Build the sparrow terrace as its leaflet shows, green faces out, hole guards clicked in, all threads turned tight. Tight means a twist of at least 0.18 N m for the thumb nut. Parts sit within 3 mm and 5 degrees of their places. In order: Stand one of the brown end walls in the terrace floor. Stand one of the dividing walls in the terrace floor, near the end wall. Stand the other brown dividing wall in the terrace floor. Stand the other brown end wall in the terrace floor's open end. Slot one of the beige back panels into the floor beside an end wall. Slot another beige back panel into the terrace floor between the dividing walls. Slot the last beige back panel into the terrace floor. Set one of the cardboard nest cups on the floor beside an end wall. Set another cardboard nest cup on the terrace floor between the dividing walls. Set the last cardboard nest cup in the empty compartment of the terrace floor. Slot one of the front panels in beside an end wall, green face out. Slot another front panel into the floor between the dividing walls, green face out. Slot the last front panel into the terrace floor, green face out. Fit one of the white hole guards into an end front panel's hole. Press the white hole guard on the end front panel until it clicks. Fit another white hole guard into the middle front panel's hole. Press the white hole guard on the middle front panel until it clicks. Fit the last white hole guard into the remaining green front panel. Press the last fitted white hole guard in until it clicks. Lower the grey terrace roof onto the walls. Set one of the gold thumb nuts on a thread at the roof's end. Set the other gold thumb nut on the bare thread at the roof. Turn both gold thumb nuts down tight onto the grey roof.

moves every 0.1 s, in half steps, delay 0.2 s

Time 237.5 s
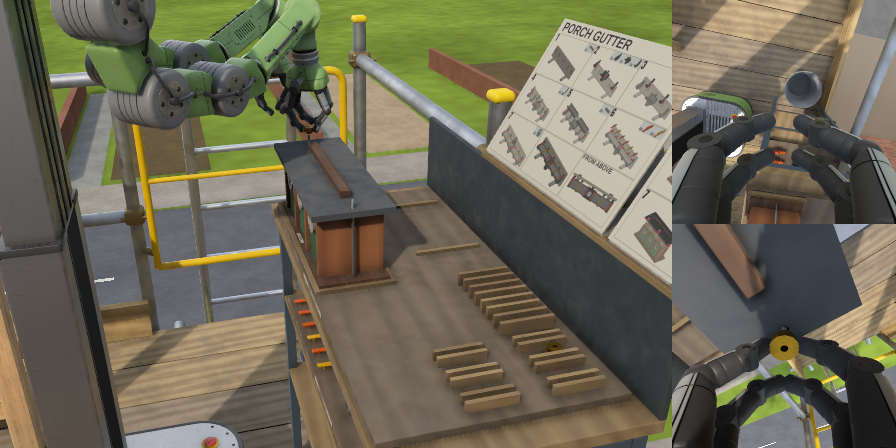C526 R483620633504599513404500528018t519483646i518518646m482506642r482495642e442581561 L456627695500600500592500540015t518515646i518485646m482484646r482515647e411583635

R498506499
R499504497
hold
hold
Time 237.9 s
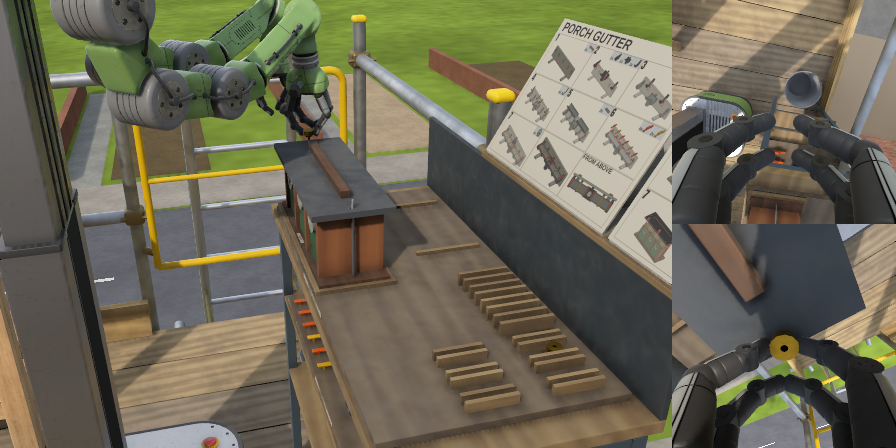C526 R483622633504599513404500528018t519483646i518518646m482506642r482495642e442581561 L456627696500600500592500539015t518515646i518485646m482484646r482515647e411583635

R497498497
hold
hold
R499502497
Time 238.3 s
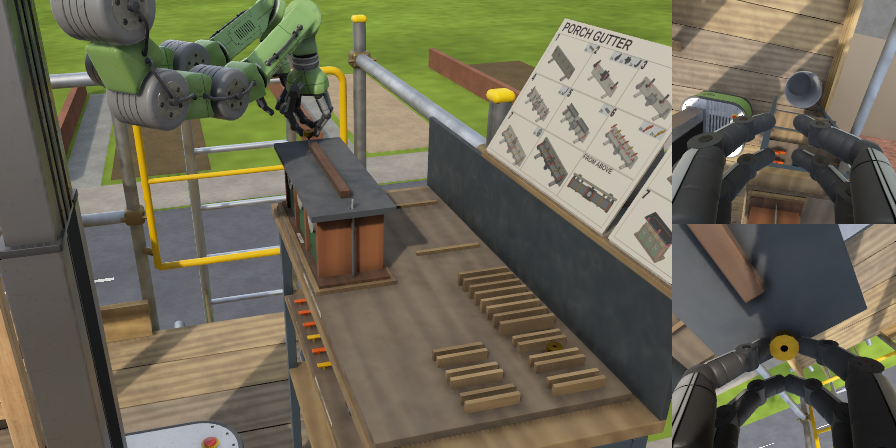C526 R483622633504599513404500528018t519483646i518518646m482506642r482495642e442582561 L456627695500600500592500539015t518515646i518485646m482484646r482515647e411583635

R499508497
R499508497t499521491i501469484
R497508497t499516494i501476489m500486493r500514493
Rt500506498i500491497m500495498r500505498
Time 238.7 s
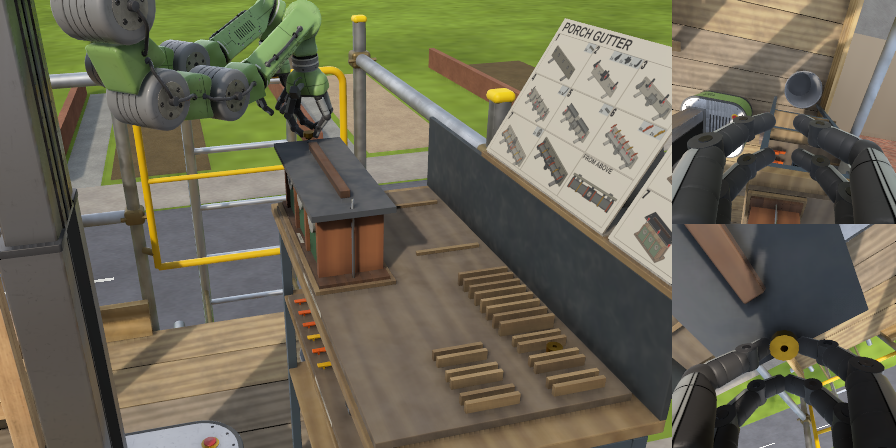C526 R483623633504599513404500528018t519483646i518518646m482506642r482495642e442582561 L456627695500600500592500539015t518515646i518485646m482484646r482515647e411583635

Rt501500500i500501500m500501500r500499500
Rt501499500i500501500m500501500r500499500
Rt501498500i500502500m500501500r500499500
Ri500502500m500502500r500498500
Rt500494500i500505500m500508501r500492501
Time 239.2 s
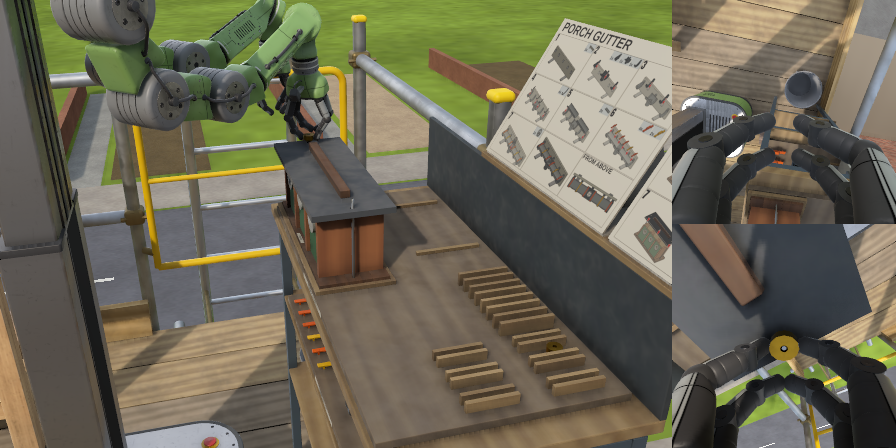C526 R483624633504599513404500528023t519481647i518520646m482508642r482493643e442583560 L456627695500600500592500539015t518515646i518485646m482484646r482515647e411583635

Ri500506500m500513503r500486503
Ri500503500m500513503r500486503
Rm500510503r500489503
Rm500506501
Rm500504501r500496501
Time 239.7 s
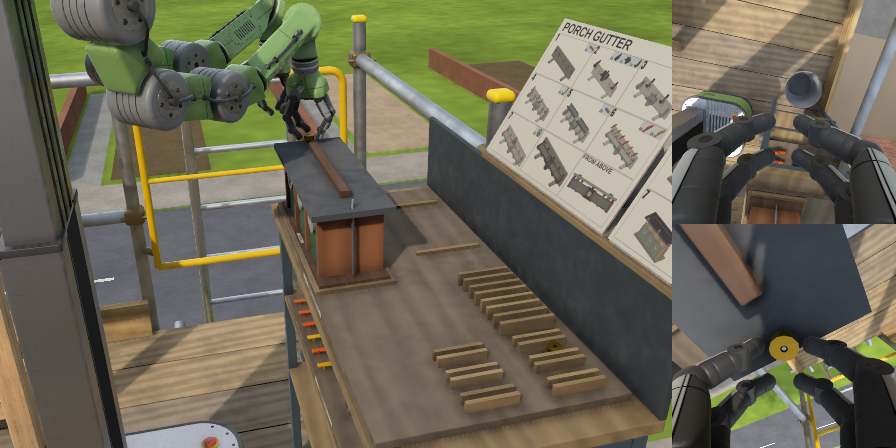C526 R483624633504599513404500528034t519475647i518525646m482520645r482480645e442583560 L456627695500600500592500539015t518515646i518485646m482484646r482515647e411583635

R499496497r500498500
R499478497
R499458497
R499452497
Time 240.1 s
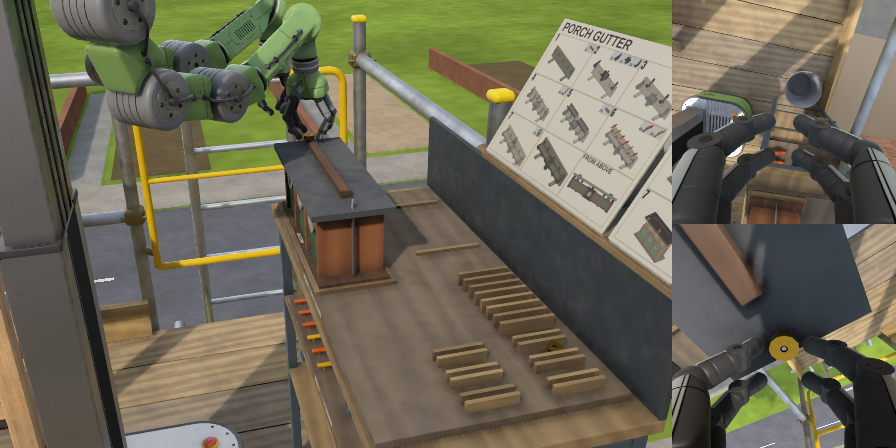C526 R483624633504599513404500528034t519475647i518525646m482524646r482475647e442583560 L456627695500600500592500539015t518515646i518485646m482484646r482515647e411583635

R497460497
R497476497
hold
R499498497
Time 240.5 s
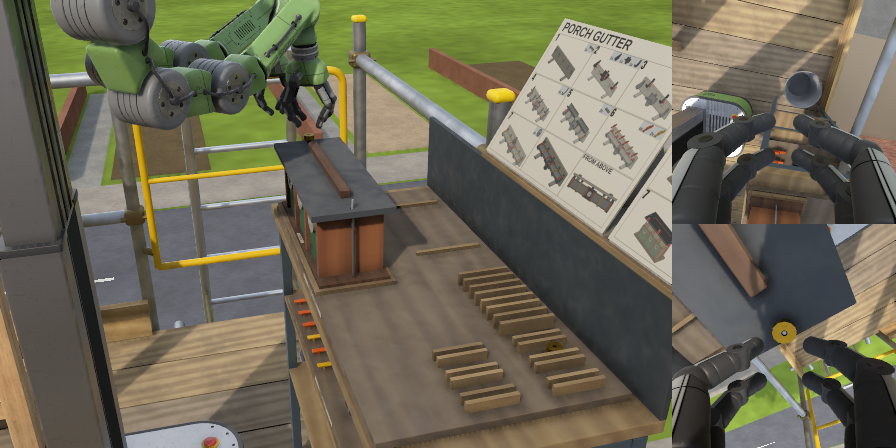C526 R483616633504599513404500528034t519475647i518525646m482525646r482475646e442579561 L456627695500600500592500539015t518515646i518485646m482484646r482515647e411583635

hold
B500499501
B497495507
B493485518
B487474531
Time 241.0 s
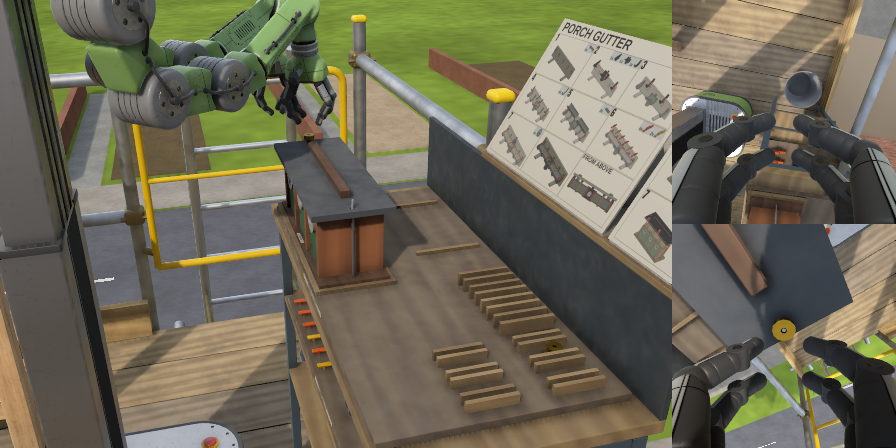C526 R483615633504599513404500528034t519475647i518525646m482525646r482475646e442578561 L456627696500600500592500540015t518515646i518485646m482484646r482515647e411583635

B483463543
B479455553
B476447561
B474443567
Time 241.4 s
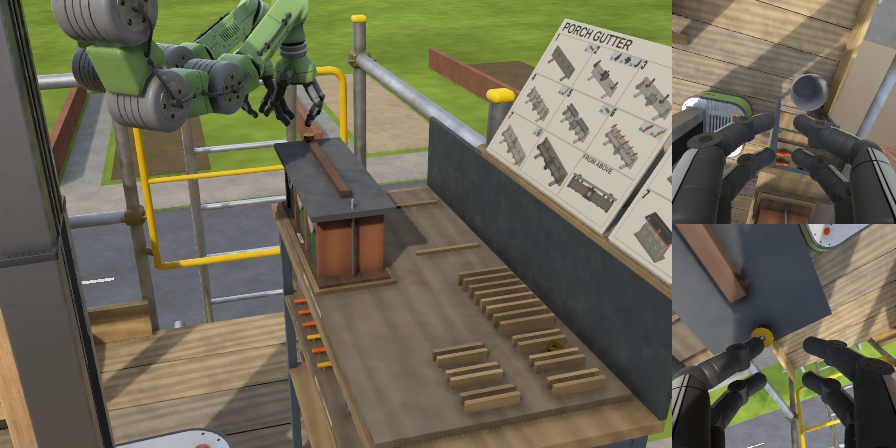C526 R474615631503599513402500520034t519475647i518525646m482525646r482475646e439578555 L442628692500600500588500547015t518515646i518485646m482484646r482515647e401583626

B474440571
B474439572
B474440569
B475444565
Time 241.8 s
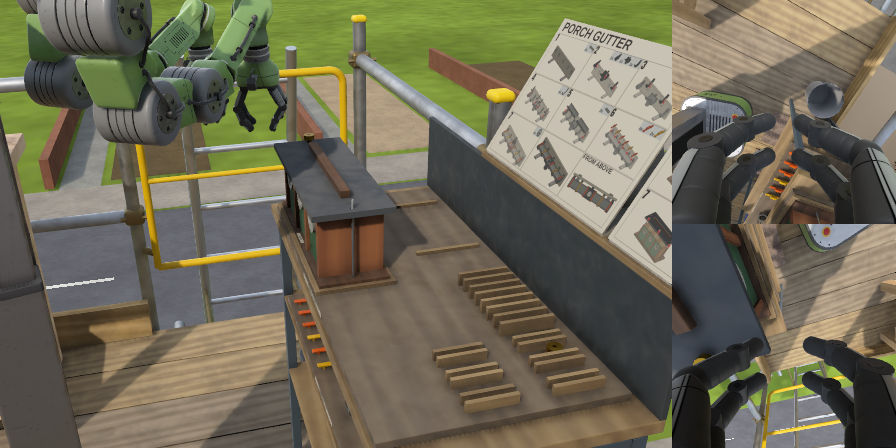C526 R450615619500599514400500498034t519475647i518525646m482525646r482475646e434578537 L405627671500600500576500565015t518515646i518485646m482484646r482515647e379583596

B478451558
B481459550
B485467540
R495500507 B489477528
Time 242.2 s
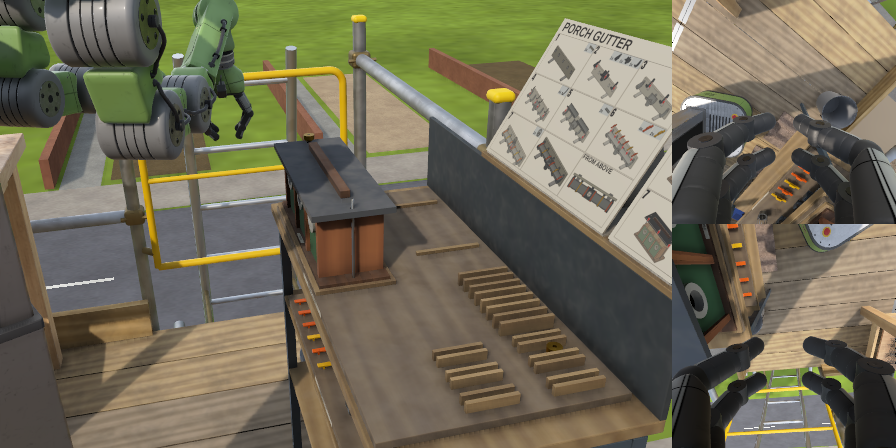C526 R436615606498599514402500482034t519475647i518525646m482525646r482475646e432578526 L383627650500600500564500577015t518515646i518485646m482484646r482515647e370583577

B494489514
R498502504
hold
hold
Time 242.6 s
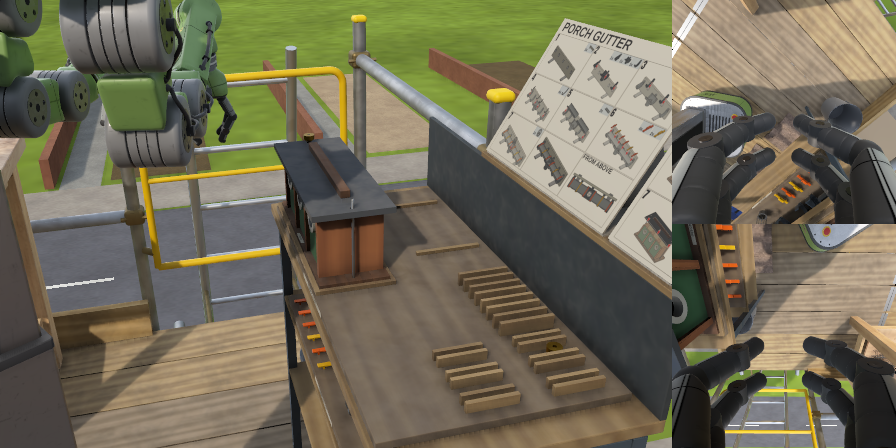C526 R429614600496599513404500473034t519475647i518525646m482525646r482475646e432578519 L373627639500600500557500582015t518515646i518484646m482484646r482515647e365583565

hold
hold
hold
hold
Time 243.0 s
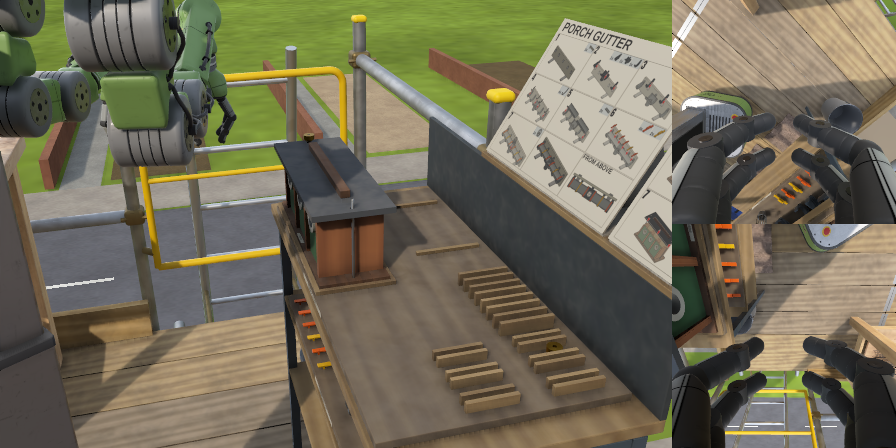C526 R428615601497599513404500473034t519475647i518525646m482525646r482475646e432578519 L372627640500600500557500582015t518515646i518484646m482484646r482515647e365583564

hold
hold
hold
R527500481498516499500
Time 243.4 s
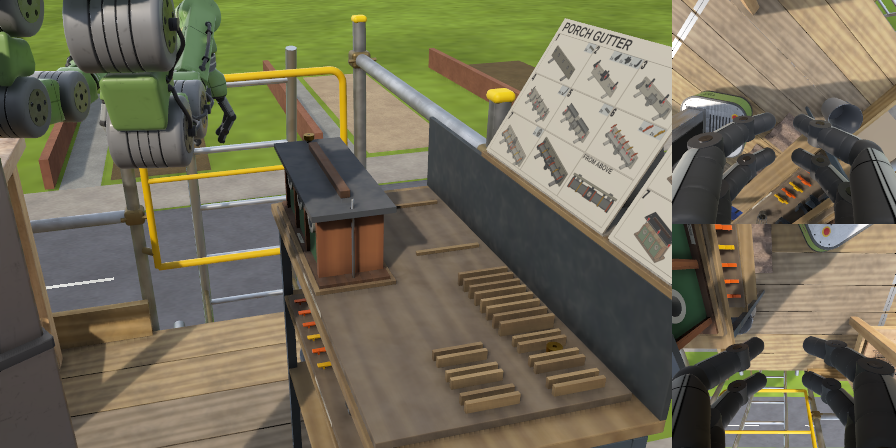C526 R428615600496599513404500473034t519475647i518525646m482525646r482475646e432578519 L372627639500600500557500582015t518515646i518484646m482484646r482515647e365583564

R560502460499534497500
R589504442497548497500
R608504432495558496500
R614502428495562496500
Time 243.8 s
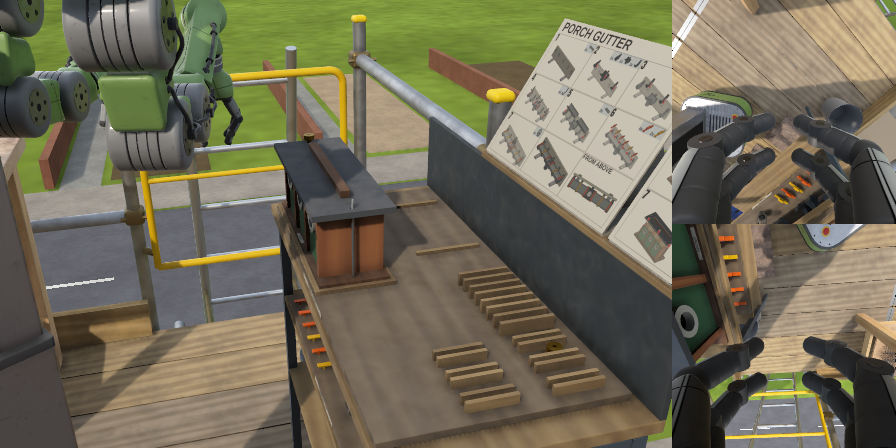C526 R435615597499599513401501484034t519475647i518525646m482525646r482475646e434580516 L372627640500600500557500582015t518515646i518484646m482484646r482515647e365583564

R614504428496564494500
R612504428496564494500e534502460 Le502502505
R611502425496562494500
R612500423497562492500
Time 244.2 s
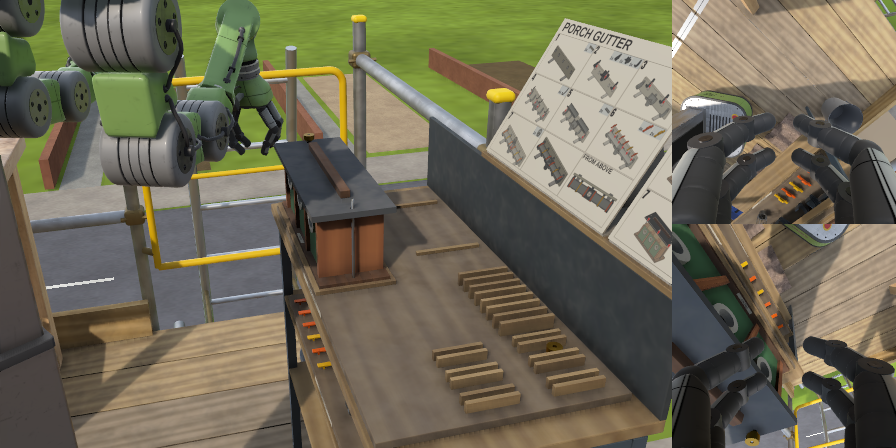C526 R459616583506599510404503528034t519475647i518525646m482525646r482475646e441584506 L372627639500600500557500582015t518515646i518484646m482484646r482515647e365583564

R610502422497562492500
R610502422497562492500
R609502420497562492500
R608502417497562492500
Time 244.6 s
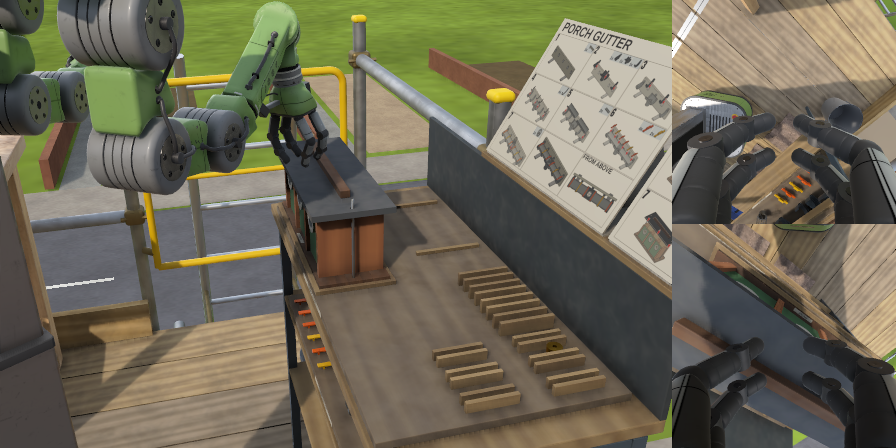C526 R486616565514599503430508571034t519475647i518525646m482525646r482475646e450585497 L372627639500600500557500582015t518515646i518484646m482484646r482515647e365583564

R605504418495562491500
R604508417495562491500
R602512415496560490500
R601514412496560490500
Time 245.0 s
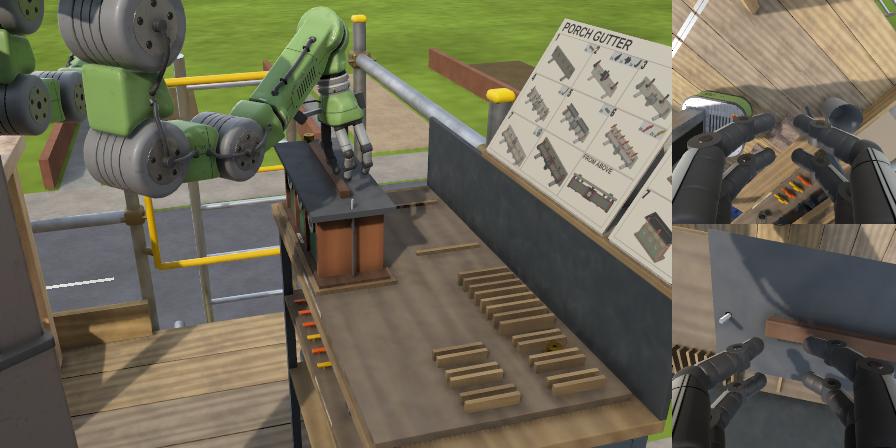C526 R507617550518598495464511592034t519475647i518525646m482525646r482475646e455586494 L372627639500600500557500582015t518515646i518484646m482484646r482515647e365583564

R598516411496560490500
R596516410494560489500
R596518410495560487500
R594518409495560487500
